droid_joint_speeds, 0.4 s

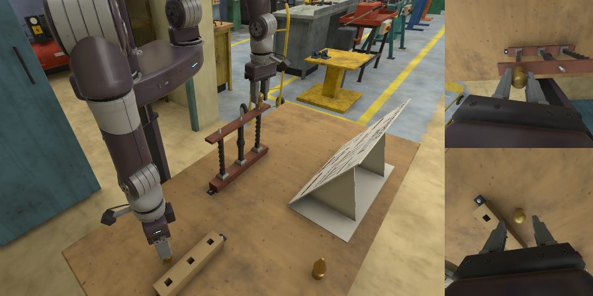R joints 45 49 42 90 -30 -1 -63, 285 -409 79, 1 0 -100, -74 67 -1, 55. L joints -16 29 16 117 0 17 163, 376 98 258, 0 0 -100, -54 -84 0, 31. Torso joints 882. Base. Camera 588 -657 629, -35 72 -60, 92 40 -5

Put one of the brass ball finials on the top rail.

[0.00, 0.00, 0.00, 0.00, 0.00, 0.00, 0.00, 0.42, 0.00, 0.03, 0.02, -0.01, 0.00, -0.04, -0.01, 0.78, 0.000, 0.000, 0.000, 0.000]
